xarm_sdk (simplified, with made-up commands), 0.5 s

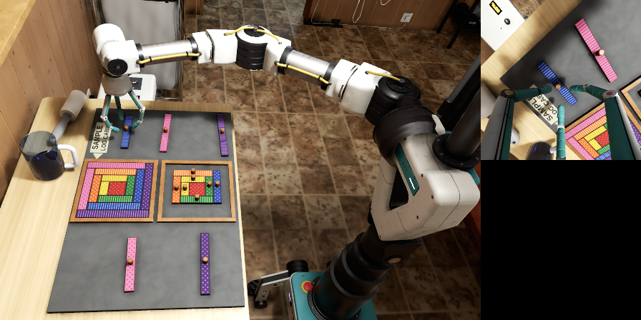R 736 -409 66, 0 0 -100, -35 94 0, 45, tips 0 -29 199, 25 14 199, -25 14 199. Base. Camera 530 456 953, -13 -63 -77, -99 7 11
arm.set_servo_cartesian([736.4, -409.3, 66.3, 179.9, 0.1, -159.5])
arm.set_gripper_position(217)
arm.move_thumb(0.0, -28.8, 199.2)
arm.move_index(25.2, 14.0, 199.3)
arm.move_middle(-24.8, 14.4, 199.3)
base.move(0.0, 0.0, 0.0)

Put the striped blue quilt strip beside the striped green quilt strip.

arm.set_servo_cartesian([735.0, -420.5, 53.2, 179.8, 0.0, -158.7])
arm.set_gripper_position(139)
arm.move_thumb(0.0, -21.6, 199.2)
arm.move_index(17.5, 10.0, 199.3)
arm.move_middle(-17.0, 10.4, 199.3)
base.move(-0.1, -0.2, 0.0)
